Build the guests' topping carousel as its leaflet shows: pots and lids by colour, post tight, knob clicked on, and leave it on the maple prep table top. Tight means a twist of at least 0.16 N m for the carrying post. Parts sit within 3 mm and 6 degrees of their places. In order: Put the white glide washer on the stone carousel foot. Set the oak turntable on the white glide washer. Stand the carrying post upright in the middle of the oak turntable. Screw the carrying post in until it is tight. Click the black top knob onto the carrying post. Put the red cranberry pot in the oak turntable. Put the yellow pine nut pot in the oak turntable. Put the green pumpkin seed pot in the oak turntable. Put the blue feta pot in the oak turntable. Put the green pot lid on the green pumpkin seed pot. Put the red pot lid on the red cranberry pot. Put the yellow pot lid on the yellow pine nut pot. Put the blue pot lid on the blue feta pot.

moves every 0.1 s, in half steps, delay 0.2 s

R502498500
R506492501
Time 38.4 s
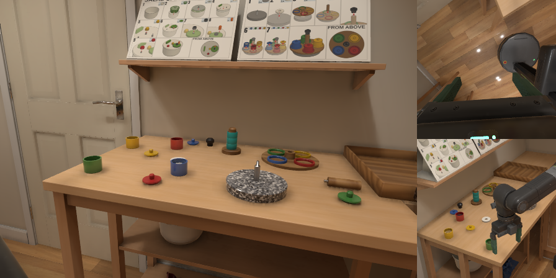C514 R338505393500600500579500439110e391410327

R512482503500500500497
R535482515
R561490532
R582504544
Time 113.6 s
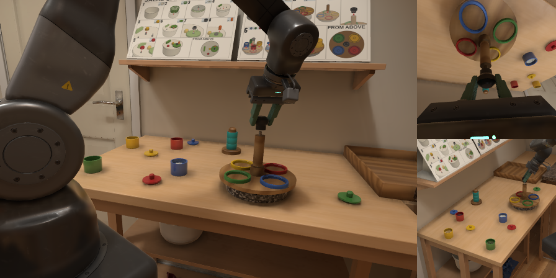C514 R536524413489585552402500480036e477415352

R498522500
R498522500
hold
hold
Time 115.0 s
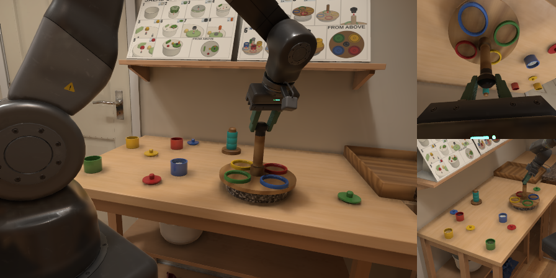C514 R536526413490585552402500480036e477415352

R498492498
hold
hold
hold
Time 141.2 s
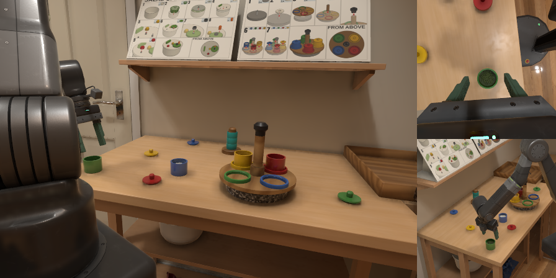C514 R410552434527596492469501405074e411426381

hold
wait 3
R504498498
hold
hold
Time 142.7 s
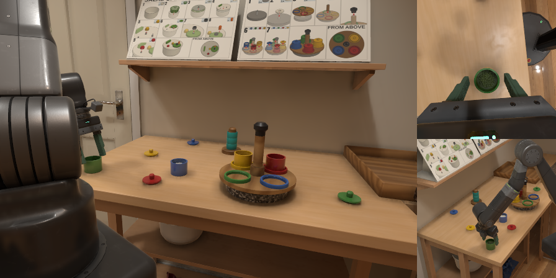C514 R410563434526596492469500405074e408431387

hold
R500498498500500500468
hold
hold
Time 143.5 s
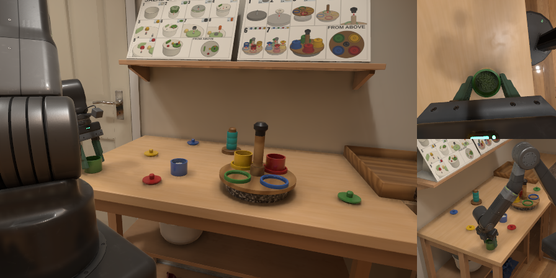C514 R410564434526596492469500405054e407432388

hold
R502484498500500500490
R504468498
R515450495
R531440491
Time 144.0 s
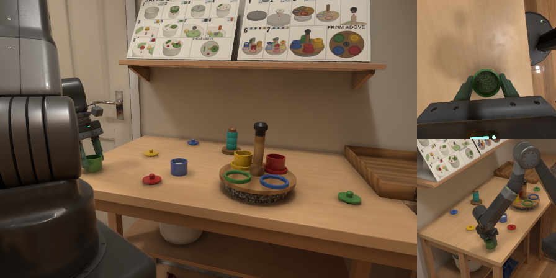C514 R411561434526596492469500405054e409430386

R558446483
R583462476
R597478473
R601486472
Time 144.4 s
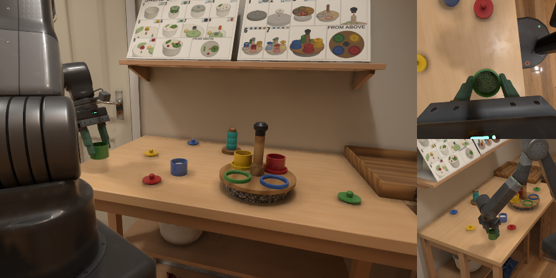C514 R425550430526596492469500405054e418423378

R603490472
R603490470
R603492470
R603492472
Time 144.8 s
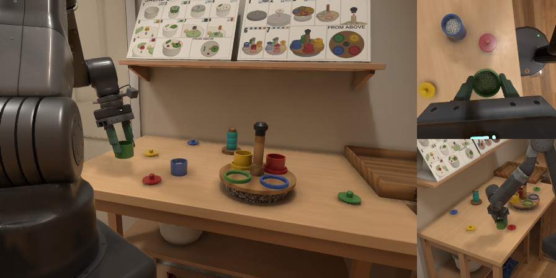C514 R445548425526596492469500405054e430418374

R603492472
R603492470
R603490470
R603490472
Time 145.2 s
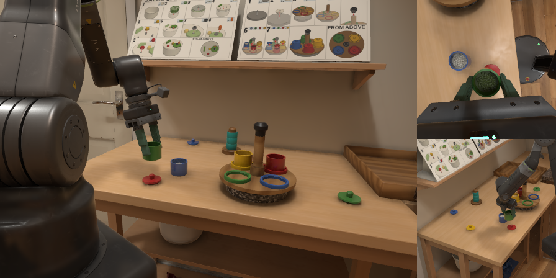C514 R467547418526596492469500405054e440416371

R603492472
R603492472
R603490470
R603490472
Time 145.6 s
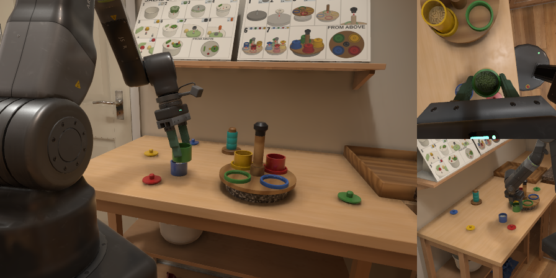C514 R490545412526596492469500405054e450415368

R603492472
R599494473
R587500476
R568508482
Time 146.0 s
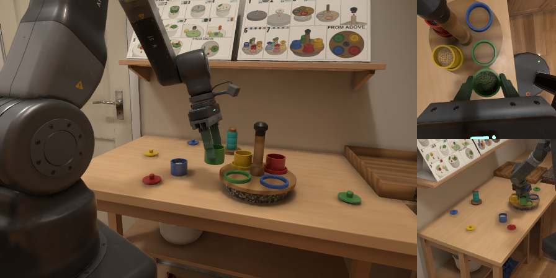C514 R512543405526596492469500405054e460415366

R541514488
R520516496
R506510499
hold
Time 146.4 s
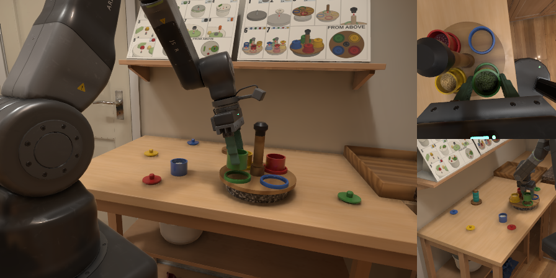C514 R522546403526596492469500405054e467417368

hold
hold
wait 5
R498506498
R496516498
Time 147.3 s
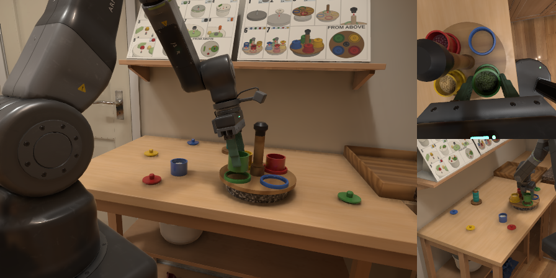C514 R522547403526596492469500405054e467418369

R498522500
R498522500
R498518498
R498512498
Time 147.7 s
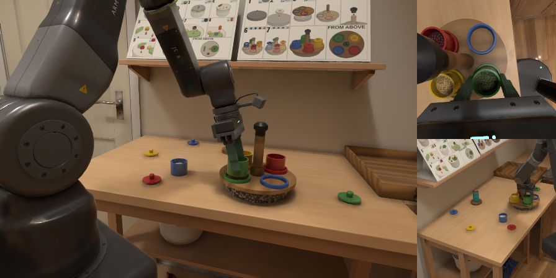C514 R522552403526596492469500405054e469420372

R500506498
hold
hold
R500500498500500500514
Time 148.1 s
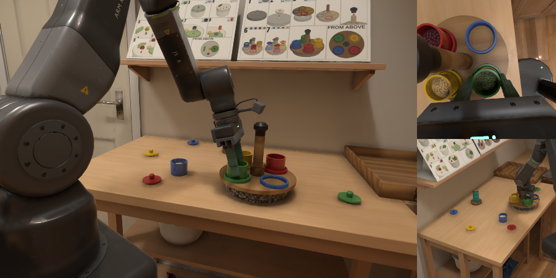C514 R522553403526596492469500405054e470420373

hold
hold
hold
hold
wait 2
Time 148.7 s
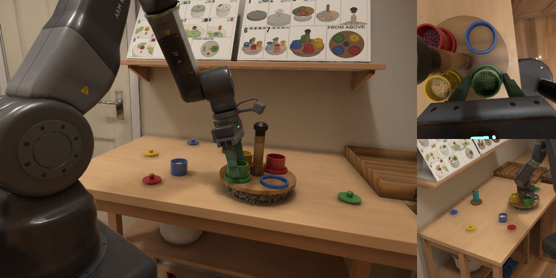C514 R522553403526596492469500405068e470420373

hold
R498484498
R496468500
R492454503502500504500
R483450510503500508500
R461464524503500512500
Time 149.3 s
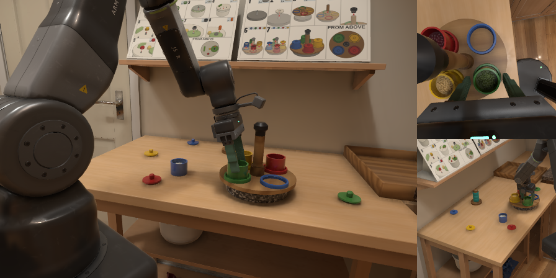C514 R521546404524597492469500405068e467418369

R438488540505500515503
R422504555506500519500
R412510562506500521505
R405510565506500523500
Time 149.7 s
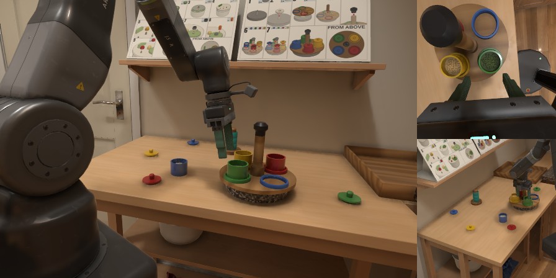C514 R507544413513599496469500405068e462416368

R405512565508500523503
R409512564508500521500
R414514560506500521500
R429522547506500519500
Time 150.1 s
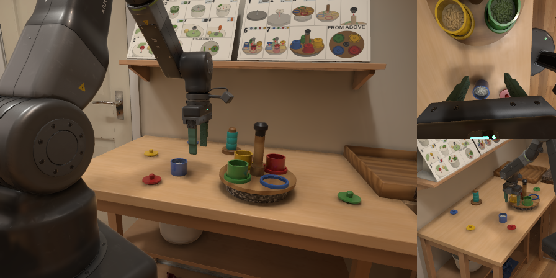C514 R490546426499600501469500405074e457418374

R451530533505500515500
R474528518503500510500
R489524505503500508500
R498514498
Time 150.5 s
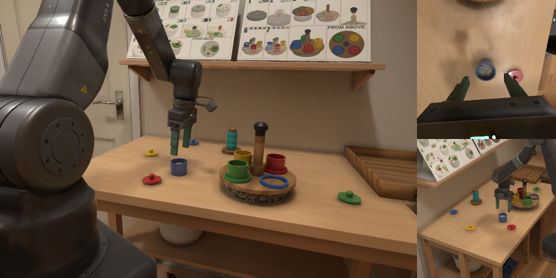C514 R478551435489599503469500405074e456422381

hold
hold
hold
R498510498
R498524498
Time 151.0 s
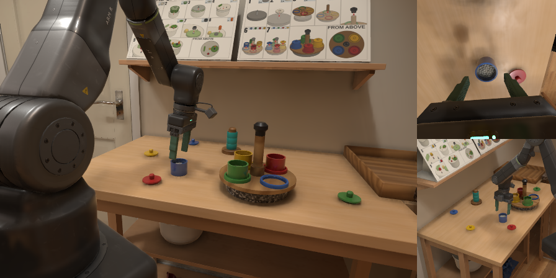C514 R478553435487599504469500405074e457422382

R500538498
R500546498
R500538498
R498524498
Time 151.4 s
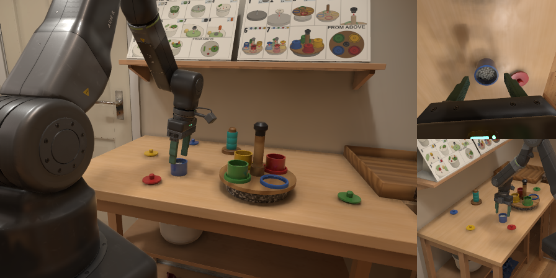C514 R478560435487599504469500405074e458426388

R500510496
hold
R500498498
R498498500500500500468
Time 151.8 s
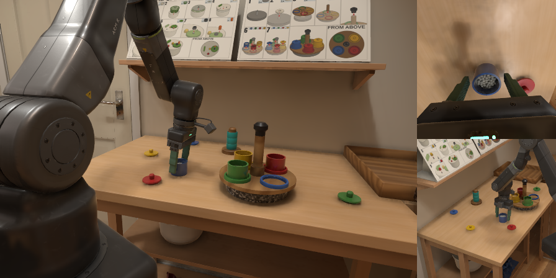C514 R478565434487599504469500405074e459428390

hold
hold
hold
hold
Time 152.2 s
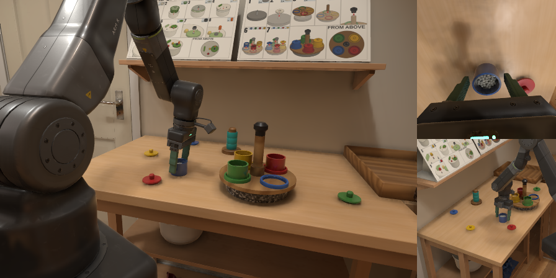C514 R478565435487599504469500405060e459428390

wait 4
R500498496
hold
hold
hold
R500482496
R503462494
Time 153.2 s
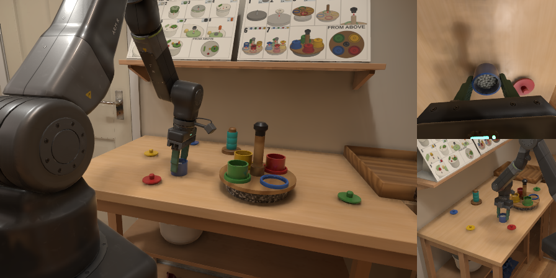C514 R478565435487599504469500405054e459428390

R508438483
R515420469
R529422447
R543438426
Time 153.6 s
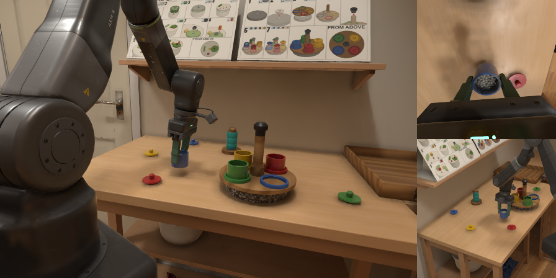C514 R480552431487599505469500405054e457421379

R558454417
R568464418
R574472421
R580476423
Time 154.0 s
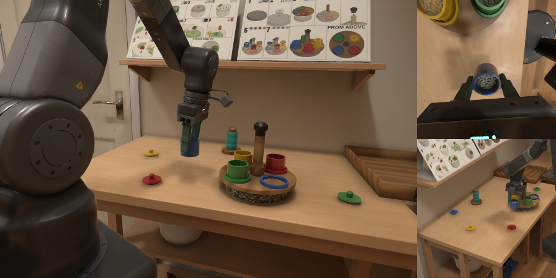C514 R491541414486599505469501405054e460414364

R584478426
R587480428
R589482432
R592484439
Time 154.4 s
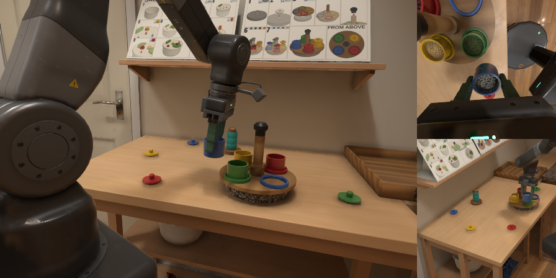C514 R509536398486599505469500405054e465413355

R595490453
R597498473
R592512509
R581528536
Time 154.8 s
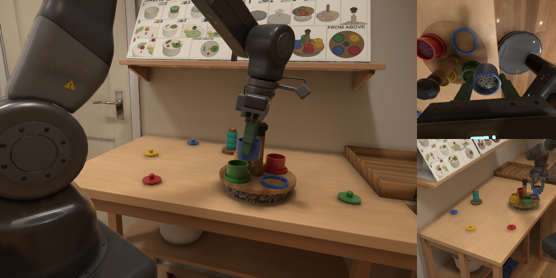C514 R530534388486599505469500405054e475415354

R558546542
R535554535
R514544521
R503528508
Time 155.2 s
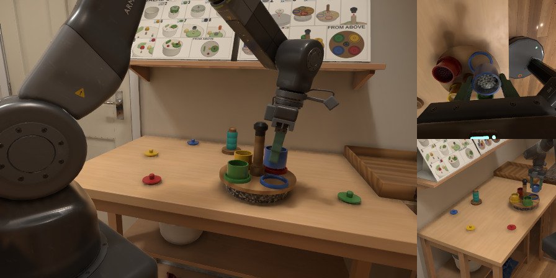C514 R543543396486599504469499405054e488423364

R500512502
R498504500
hold
hold
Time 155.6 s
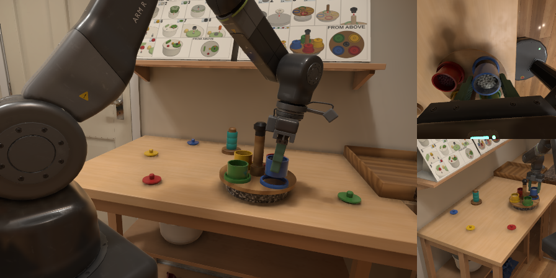C514 R544547397487599504469500405054e490425366

hold
hold
R498498500
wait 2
R496506502
R496514502
R496520500
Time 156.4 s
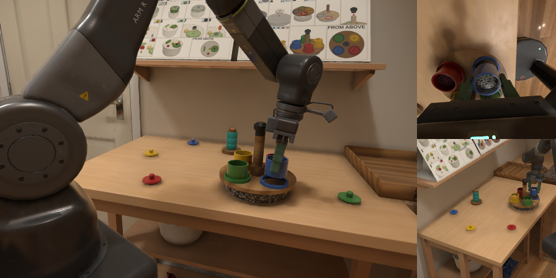C514 R544548397487599504469500405054e491426366

R496522498
R498518498
R498512500
hold
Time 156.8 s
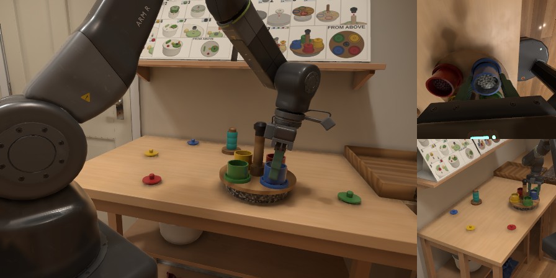C514 R544553397487599504469500405054e493428368

R498500500
hold
hold
R498500498500500500514
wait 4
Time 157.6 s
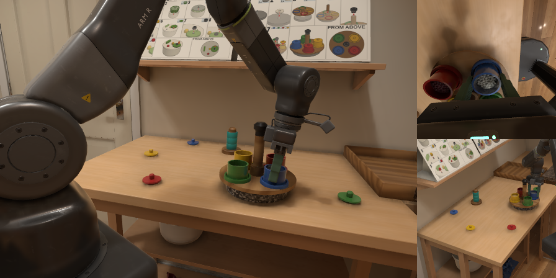C514 R544553397487599504469500405054e493428368

hold
R498498500
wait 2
R498482500
R500466500500500498497
R506454499498496496500
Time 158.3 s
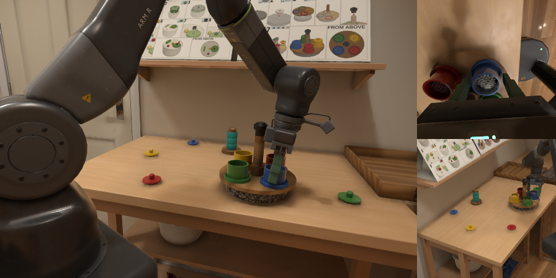C514 R543553397486599504469500405068e492427368

R518452498499490492500
R542468500497484488500
R570490501495480485488
R594508501496476482500
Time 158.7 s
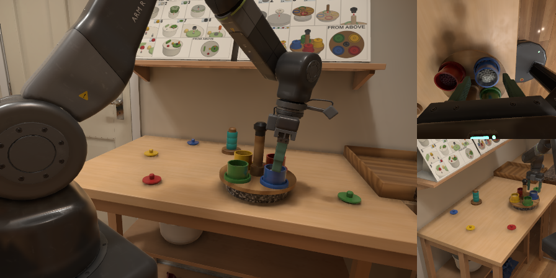C514 R547544397491600503474501403065e489425365

R608516500498474478494
R610518503498472476500
R612516503500472476494
R608516504502472478500
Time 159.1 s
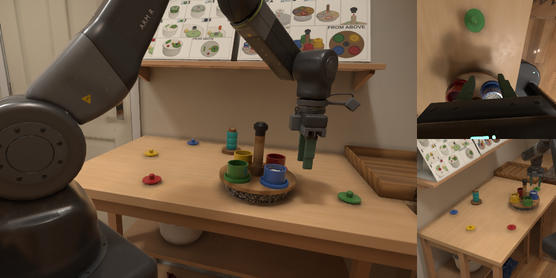C514 R568546397505600500492500400048e499432368

R598520503502474478496
R574530503502478480500
R548536503502484484500
R524532500501488488500
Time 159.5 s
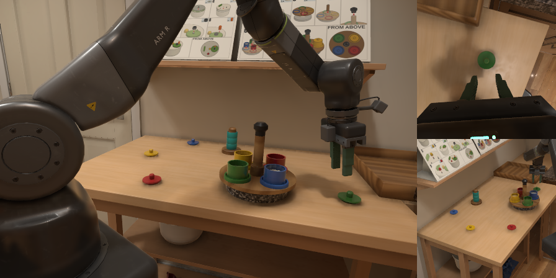C514 R591550398520598503513500401038e509440370

R506524501503492492500
R498512500
hold
hold
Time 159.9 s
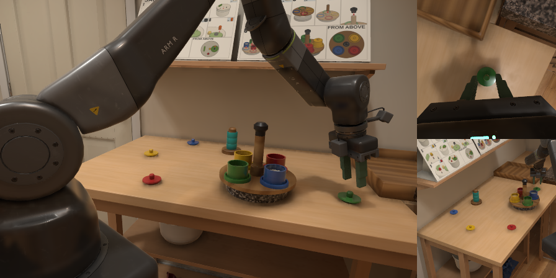C514 R596557398526596506521500402038e512443371

R498506500
R498516502
R498526502
R496530500
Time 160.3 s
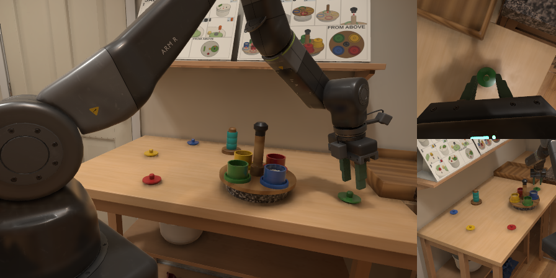C514 R596559398526596506521501402038e513444371

R496526498
R498516500
hold
hold
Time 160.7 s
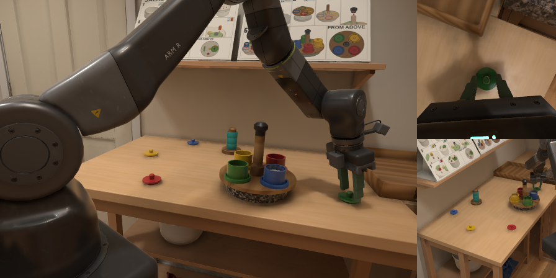C514 R596565398526596506521501402038e514447373

R498498500500500498468
hold
hold
hold
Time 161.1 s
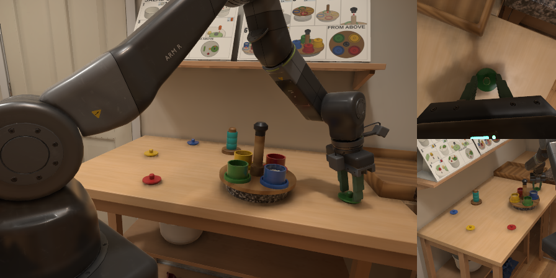C514 R596565399527596506521500402038e514447373

hold
hold
hold
hold
